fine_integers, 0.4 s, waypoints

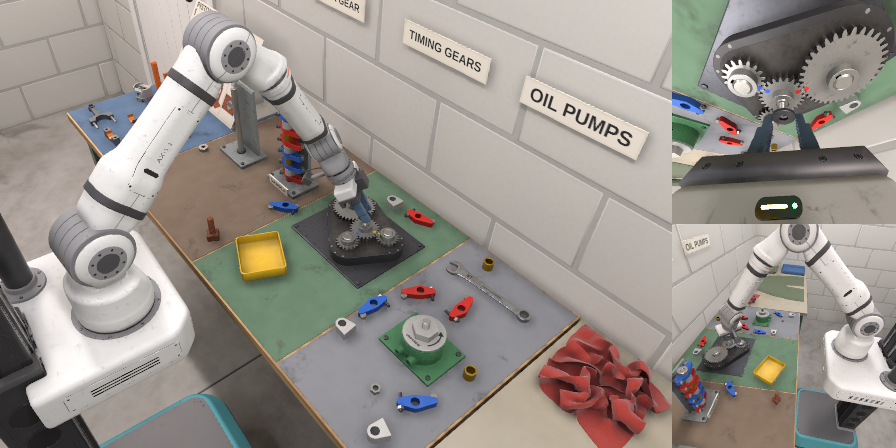R 663 -7 103, 36 -30 -88, 65 76 0, 33. Base. Camera 0 -792 1009, 43 59 -68, 81 -58 1
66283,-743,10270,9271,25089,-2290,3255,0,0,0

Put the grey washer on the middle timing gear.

66167,-906,9270,9268,25089,-2291,2433,2,10,0
